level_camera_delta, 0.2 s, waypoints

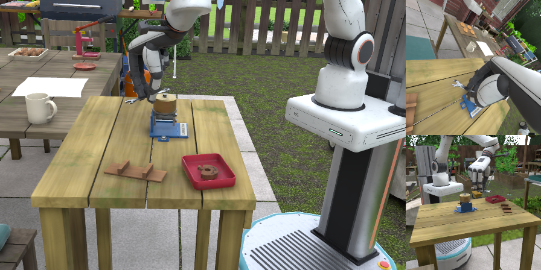R -125 333 1004, 1 100 7, -68 -4 74, 7, tips 22 48 177, 33 75 177, 9 76 177, -14 61 80, -31 59 72. Base. Camera 477, 2 40 91, 100 -6 0

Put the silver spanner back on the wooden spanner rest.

R500502483499478500494t501508498i499495498m500497499r499500500l501500500
